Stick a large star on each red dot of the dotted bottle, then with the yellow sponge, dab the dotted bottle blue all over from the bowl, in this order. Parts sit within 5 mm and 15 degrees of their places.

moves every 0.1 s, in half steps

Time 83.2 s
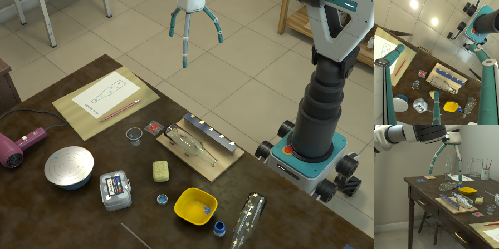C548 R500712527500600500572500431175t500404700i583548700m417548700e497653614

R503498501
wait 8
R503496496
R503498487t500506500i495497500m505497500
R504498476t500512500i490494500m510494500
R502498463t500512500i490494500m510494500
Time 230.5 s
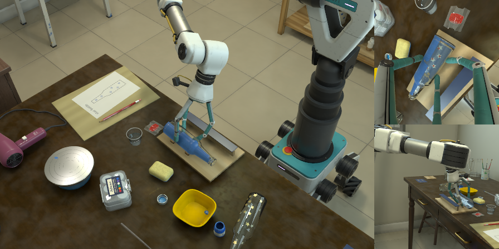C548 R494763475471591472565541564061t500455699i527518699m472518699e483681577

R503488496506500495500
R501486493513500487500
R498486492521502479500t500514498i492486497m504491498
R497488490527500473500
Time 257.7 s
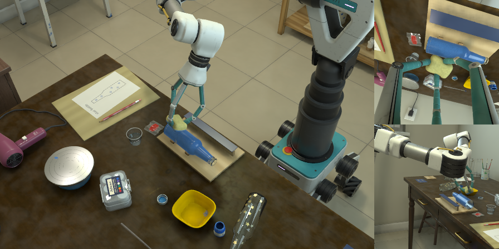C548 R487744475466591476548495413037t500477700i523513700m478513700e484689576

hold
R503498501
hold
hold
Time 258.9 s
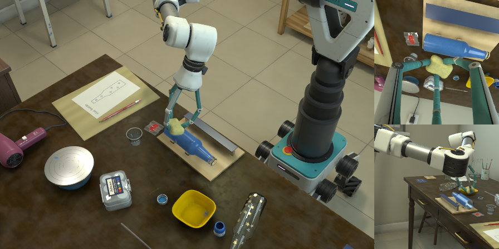C548 R484744470471594481541494409037t500477700i523513700m478513700e484689569

R471502428513526473500
R470502426513526473500
R468504427513526473500
R471516432512524474500
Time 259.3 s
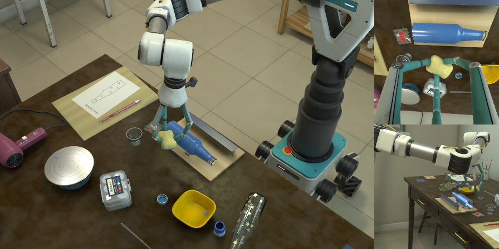C548 R479745458486599493525496403037t500477700i523513700m478513700e485690551

R474532439510522479500
R477556449507518483500
R481572458505512488500
R487576469503508492500
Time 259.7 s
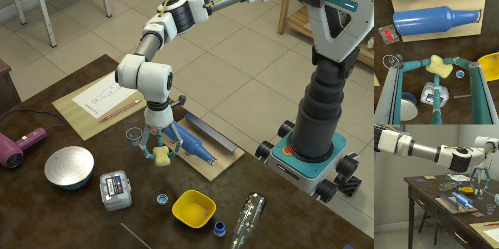C548 R475754449498600499514500401037t500477700i523513700m478513700e489692537

R492570479501506497500
R496556488499504498500
R500542496500502500500
R501530497
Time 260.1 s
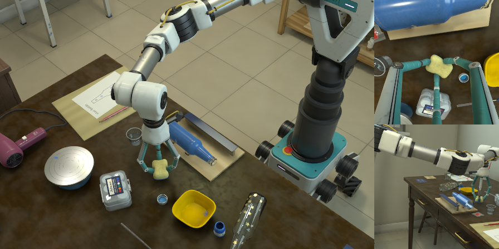C548 R474765446500600500511500401037t500477700i523513700m478513700e492696534

R504518500
R503508501
hold
hold
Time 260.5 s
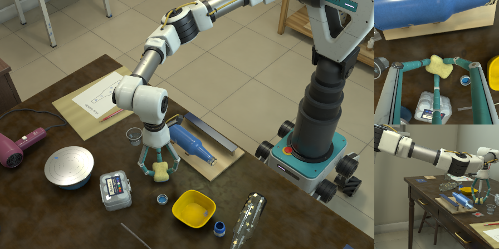C548 R474768446500600500511500401037t500477700i523513700m478513700e492697534

hold
Rt500503499
Rt500495500i502501500m497501500
Rt500481500i514508500m486508500
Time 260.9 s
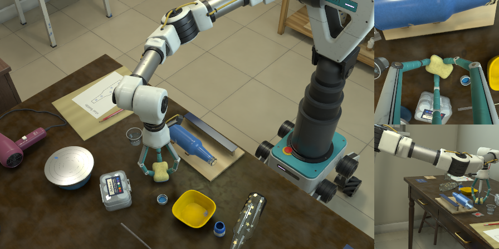C548 R474768446500600500511500401039t500475700i523514700m477514700e492697534

Rt500473499i521512499m479512499
Rt500477499i520511499m481511499
Rt500489499i511506499m489506499
hold
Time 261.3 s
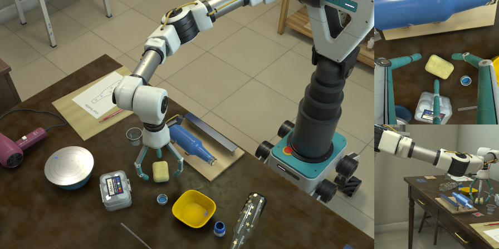C548 R474768446500600500511500401091t500448699i545526700m455526699e492697534

hold
hold
R502488499
R502474499
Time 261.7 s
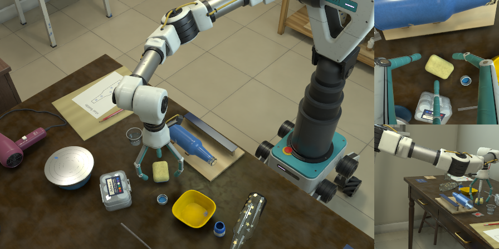C548 R474768446500600500511500401092t500448699i546526699m454526699e492697534

R504452498
R504432500
R503418501
R503408501
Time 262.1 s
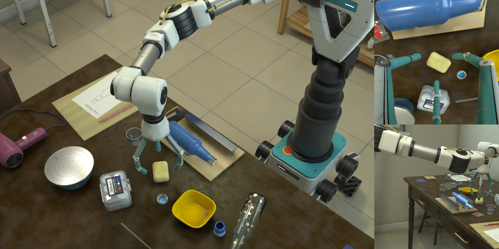C548 R474758446500600500511500401092t500448699i546526699m454526699e491693534

R503408501
R504414500
R503434501
R504454500
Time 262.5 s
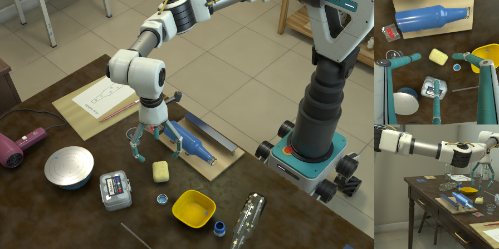C548 R474743446500600500511500401092t500448699i546526699m454526699e490686533

R503474501
hold
hold
hold
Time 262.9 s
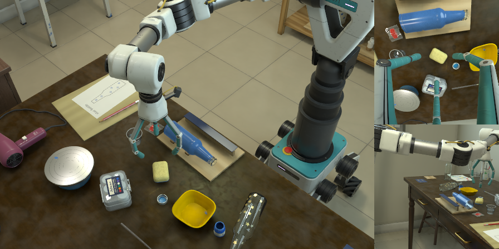C548 R474740446500600500511500401092t500448699i546526699m454526699e490685532

hold
hold
hold
hold
